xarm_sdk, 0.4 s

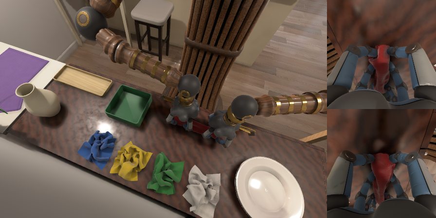R 478 -14 20, 0 4 -100, -68 73 3, 59, tips 0 -40 178, 38 0 178, 0 39 178, -34 0 176. L 488 157 18, -1 -4 -100, 74 68 -3, 44, tips 0 33 176, 27 0 175, 2 -30 176, -30 2 176. Base. Camera 817 0 745, -44 -15 -88, -36 93 2
right.set_servo_cartesian([477.7, -14.3, 19.6, 178.3, 1.9, -137.1])
right.set_gripper_position(258)
right.move_thumb(0.0, -39.7, 178.1)
right.move_index(37.7, -0.1, 177.7)
right.move_middle(0.1, 39.2, 178.2)
right.move_ring(-34.4, 0.1, 176.2)
left.set_servo_cartesian([488.2, 157.1, 17.9, -178.2, 1.6, 132.6])
left.set_gripper_position(192)
left.move_thumb(0.0, 33.4, 176.2)
left.move_index(27.3, -0.2, 174.8)
left.move_middle(1.6, -30.3, 175.8)
left.move_ring(-30.2, 1.5, 175.6)
base.move(0.0, 0.0, 0.0)

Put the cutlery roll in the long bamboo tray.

right.set_servo_cartesian([477.8, -14.5, 17.8, 178.3, 1.7, -137.1])
right.set_gripper_position(175)
right.move_thumb(0.0, -30.6, 175.4)
right.move_index(24.6, 0.0, 173.5)
right.move_middle(0.2, 26.1, 174.0)
right.move_ring(-25.0, 0.3, 173.8)
left.set_servo_cartesian([488.3, 157.2, 17.8, -178.1, 1.6, 132.6])
left.set_gripper_position(170)
left.move_thumb(0.0, 32.5, 177.0)
left.move_index(26.8, -0.2, 175.6)
left.move_middle(-0.2, -26.3, 174.8)
left.move_ring(-27.1, -0.1, 175.7)
base.move(0.0, 0.1, 0.0)
